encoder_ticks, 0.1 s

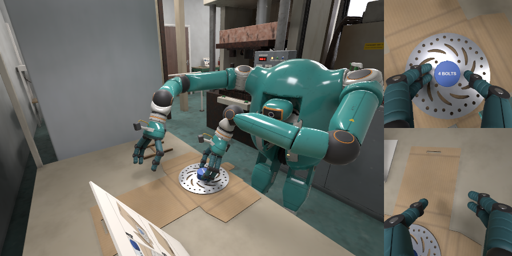R joints 84 59 -66 84 -108 62 -46, 659 -221 91, 50 13 -86, 7 -99 -11, 77, tips 0 -48 146, 12 46 147, -12 46 147. L joints 79 21 -61 95 -131 83 -42, 492 -99 32, 37 -25 -90, -57 -82 0, 61, tips 0 40 145, 12 -39 147, -12 -39 147. Torso joints 466. Base. Camera 932 314 447, -63 -68 -37, -72 69 -3
3002,2723,1298,3004,819,2750,1526,77,0,-48,146,12,46,147,-12,46,147,2946,2290,1358,3129,558,2994,1568,61,0,40,145,12,-39,147,-12,-39,147,466,0,0,2048

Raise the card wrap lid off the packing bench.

3002,2723,1298,3004,819,2750,1526,78,0,-49,146,12,47,146,-12,47,146,2972,2296,1378,3141,585,3020,1571,61,0,40,145,12,-39,147,-12,-39,147,466,0,0,2048
